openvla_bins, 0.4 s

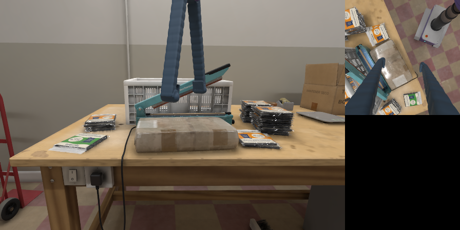R 43 -67 540, 1 97 23, -49 21 -85, 176. Camera 997, 1 -97 -23

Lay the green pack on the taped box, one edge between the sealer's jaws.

54 136 134 128 114 124 231
